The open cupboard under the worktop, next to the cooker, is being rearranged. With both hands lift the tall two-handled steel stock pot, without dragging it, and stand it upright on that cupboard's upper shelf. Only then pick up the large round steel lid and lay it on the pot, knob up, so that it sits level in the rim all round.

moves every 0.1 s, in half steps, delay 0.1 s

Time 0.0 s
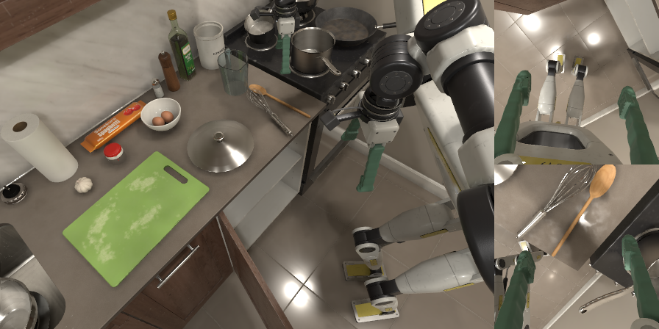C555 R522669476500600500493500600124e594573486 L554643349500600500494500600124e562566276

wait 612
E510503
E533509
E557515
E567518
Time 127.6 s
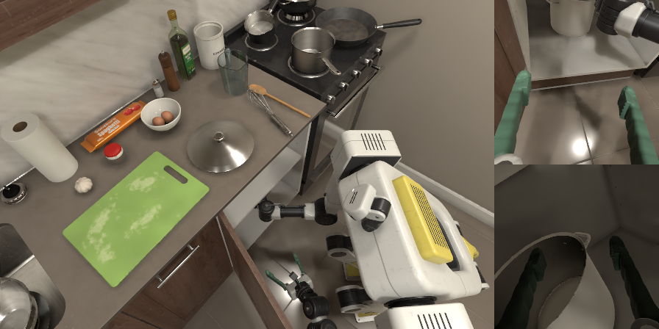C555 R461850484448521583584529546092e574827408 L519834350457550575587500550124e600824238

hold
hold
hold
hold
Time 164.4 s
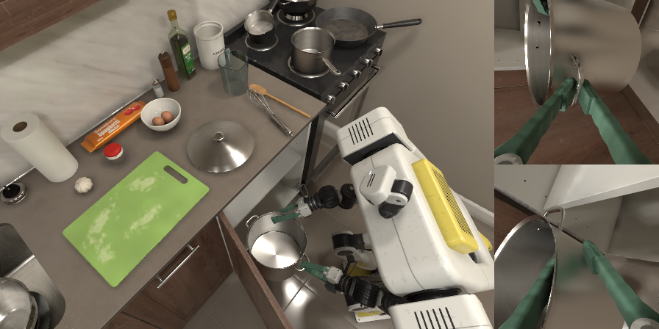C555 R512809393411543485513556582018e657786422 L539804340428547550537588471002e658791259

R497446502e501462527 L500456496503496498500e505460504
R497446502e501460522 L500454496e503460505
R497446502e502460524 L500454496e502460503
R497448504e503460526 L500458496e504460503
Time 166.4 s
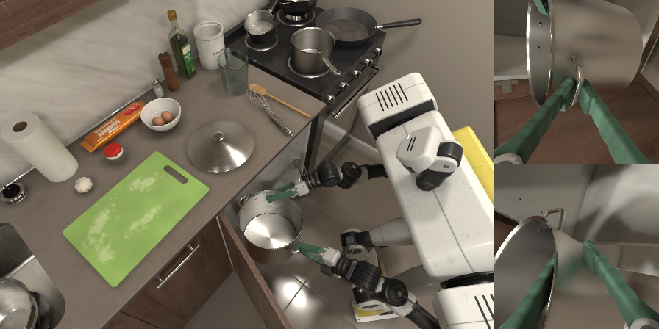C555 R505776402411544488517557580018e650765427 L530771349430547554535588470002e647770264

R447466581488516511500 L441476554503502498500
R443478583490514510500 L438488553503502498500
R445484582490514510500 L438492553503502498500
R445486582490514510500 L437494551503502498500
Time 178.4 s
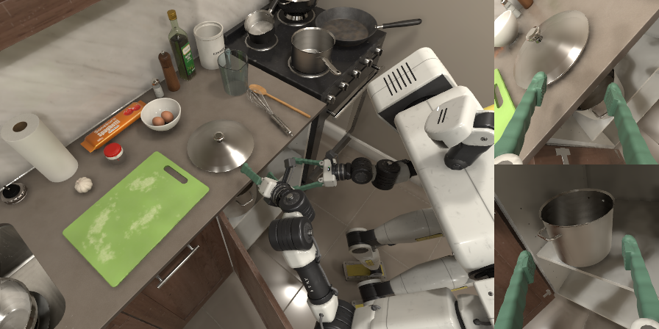C555 R529753412407533516517500598124e677731412 L496709388458550576580559505084e546718275

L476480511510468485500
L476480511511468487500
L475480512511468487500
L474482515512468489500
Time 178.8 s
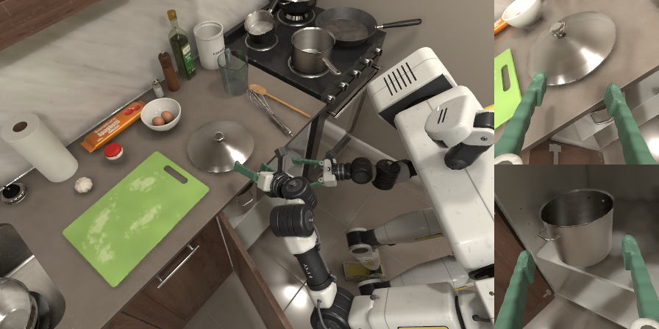C555 R529753412407533516518500598124e676731412 L491704391447550569583548529084e545716283

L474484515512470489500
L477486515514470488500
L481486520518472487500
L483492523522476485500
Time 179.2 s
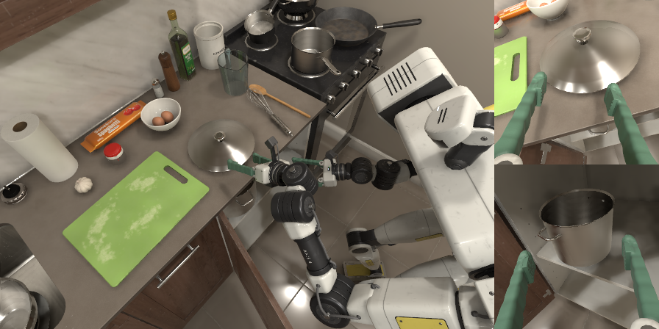C555 R529753412407533516518500598124e676731412 L485701395437549560578536552084e546715291

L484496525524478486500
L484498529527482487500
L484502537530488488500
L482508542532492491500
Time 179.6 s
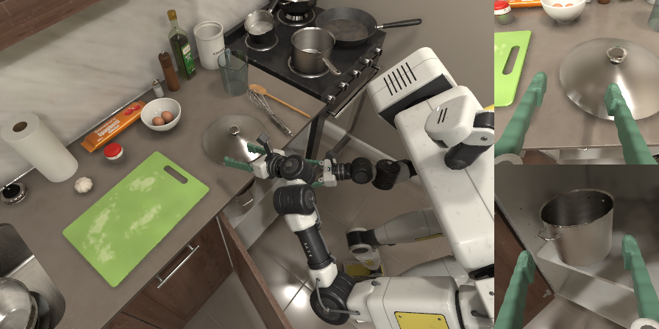C555 R529753412407533516518500598124e676731412 L481700402434545560571512569084e546715292

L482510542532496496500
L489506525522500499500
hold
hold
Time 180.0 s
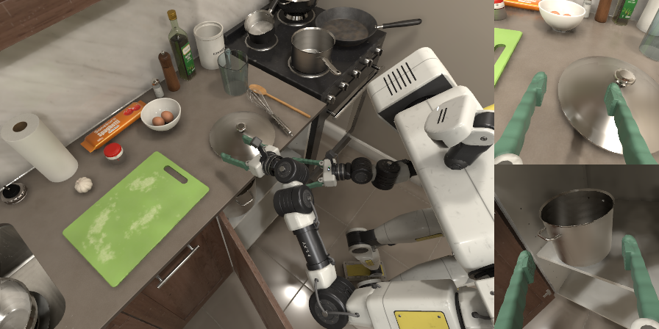C555 R529753412407533516517500598124e677731412 L479702408434537565570499572084e546715290

hold
L523504528501510502500e498496505
L546508557501520502500
L556510567499524503500
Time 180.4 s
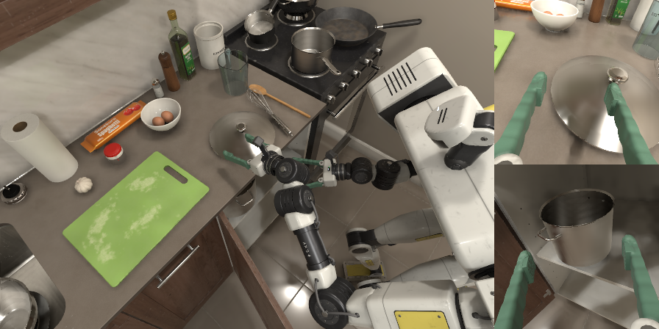C555 R529753412407533516517500598124e677731412 L482702412437536569574500568084e546715290

L551512566499522503500
L521512562500516500500
L489514557
L475510549
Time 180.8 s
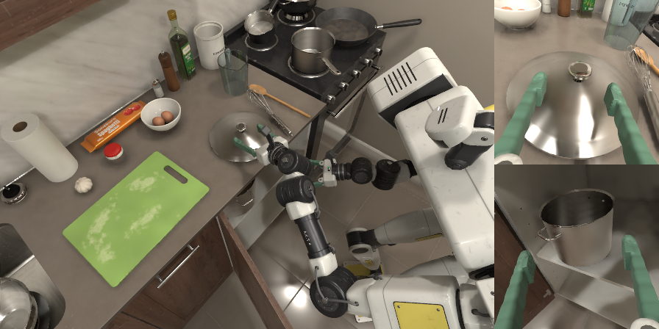C555 R529753412407533516518500598124e676731412 L488705428446536577582501557084e547712299

L476508539
L479506528
L481504522
L490502515
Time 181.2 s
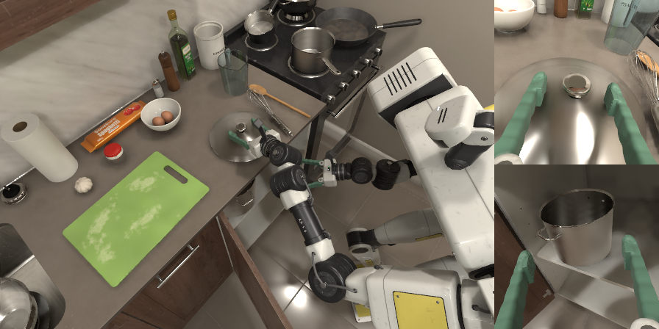C555 R529753412407533516518500598124e676731412 L484706434447536577582501557084e547709304

Le496492500
hold
hold
L500500500500502500460
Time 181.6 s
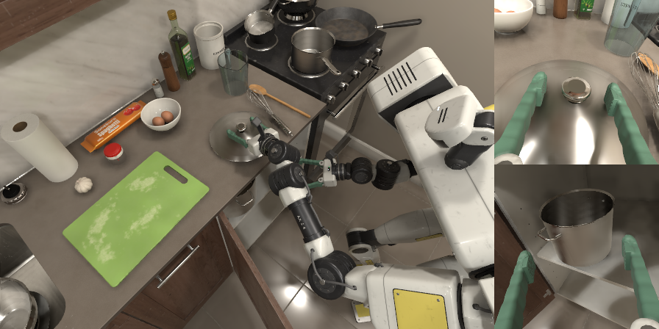C555 R529753412407533516517500598124e676730412 L483707436447535577582501557084e546707305

L498500501500502500460
L497500499500500500460
L500500500500500500460
L502500499500500500460
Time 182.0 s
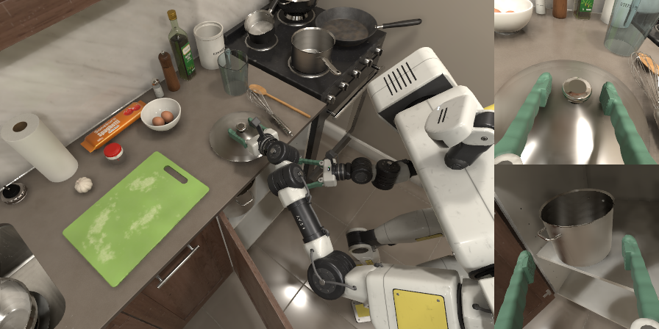C555 R529753412407533516517500598124e676731412 L483706436447535577583501556064e546707305

L500502500500500500460
L499506498500500500490
L500506500500500500490
L500506500500500500490
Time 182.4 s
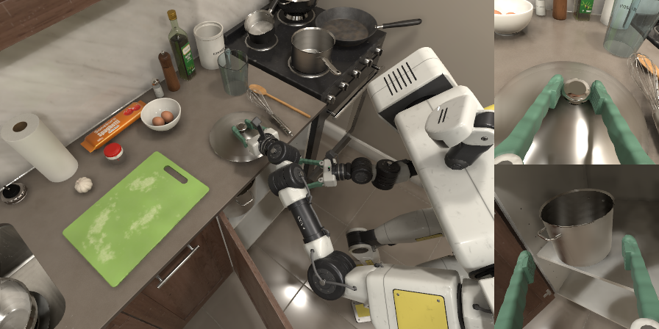C555 R529753412407533516517500598124e676730412 L483706436447535577582500557039e546707305

L500506500497500499490
hold
hold
L500506500500500500500
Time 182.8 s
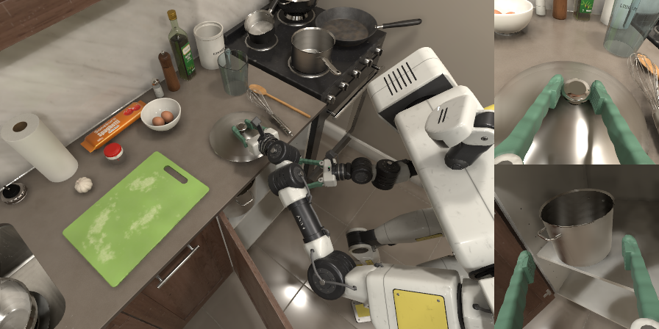C555 R529753412407533516517500598124e676730412 L483706436447535577582500557038e546707305

R500500500
hold
hold
R506508510 L501488497
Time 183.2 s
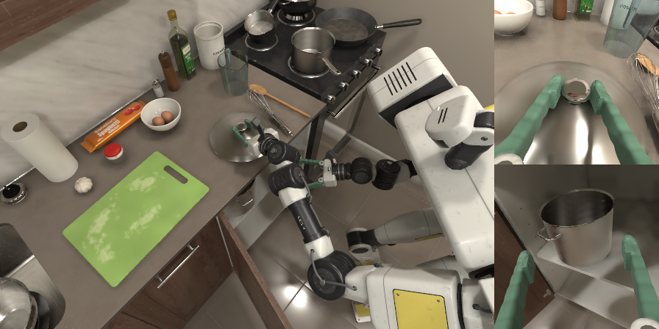C555 R529753412407533516517500598124e677730412 L483706436447535577582501557038e546707305

R514516520 L506472490500498500500
R518520524 L519454473500494500500
R518518524 L533452452500490500500
R515516523 L542464435500486500500
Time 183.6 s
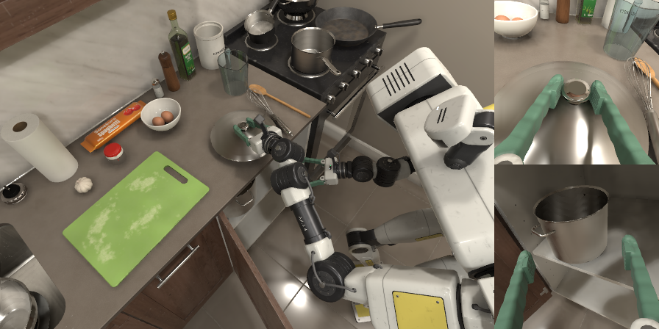C555 R532756416407533516517501598124e679729417 L486700431444536575580501559038e546708304

R515520523 L550478426500484500500e508534457
R515520523 L553488422500484500500
R518518524 L555498423500484500500
R518518524 L558502424502488499500
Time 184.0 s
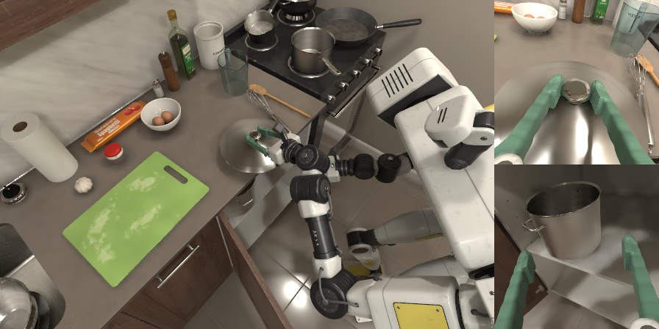C555 R535761421407533516517500598124e681726425 L497696415436536568573501568038e547715296

R515518523 L560506423502490499500
R515520523 L560508423501492502500
R515516522 L561508424
R509510511 L560510427
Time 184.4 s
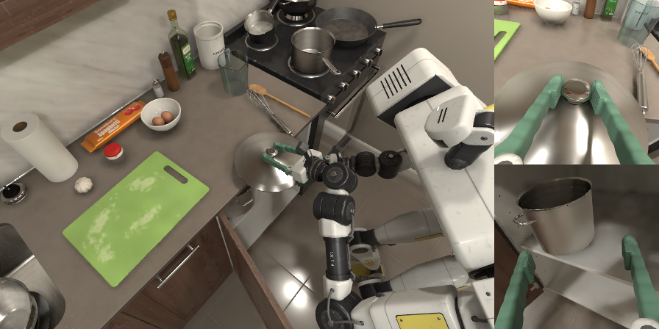C555 R539765427407533516517500599124e683723431 L510697398431535564568501573038e550722284

L563512428503500501500
R501500502 L560516427503502501500
L554528428500506500500
L544552440498510497500
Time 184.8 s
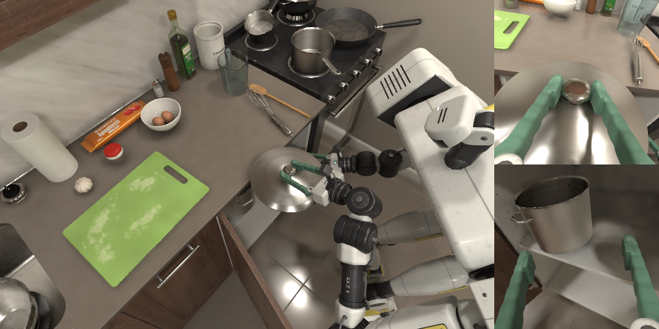C555 R540765428407533516517500598124e684722433 L523701381432534565569500572038e555727269

L524566452496512497500
L499584473495514496500
L473584488495512496500
L457584501495510496500e518500458
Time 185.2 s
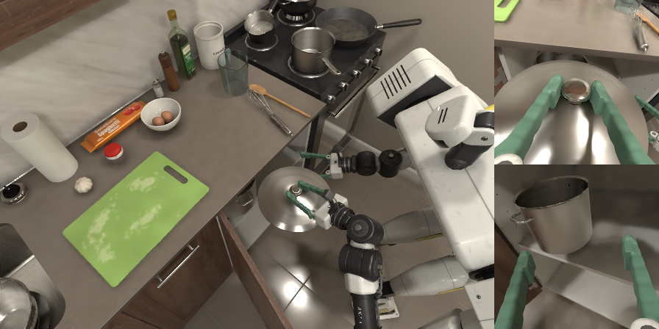C555 R540765428407533516517500598124e684722433 L526716373439538570575500566038e567734252

L445576513496508497500e507498475
L437568519e501500497
L434562526500502500500e495502512
L432556534e488500523
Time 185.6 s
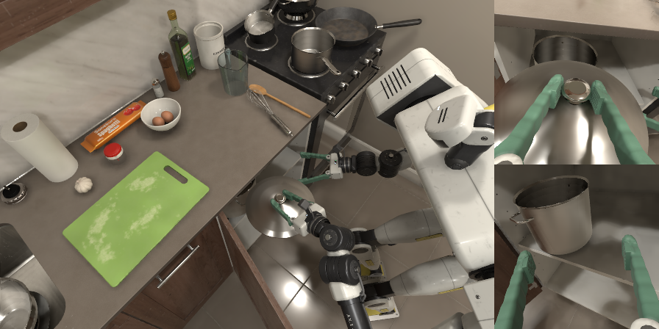C555 R540765428407533516517500598124e684722432 L513733376443540572579500562038e569735247

L429552538501502502500
L432544545502502503500
L430538551502502503500
L432528559505502504500
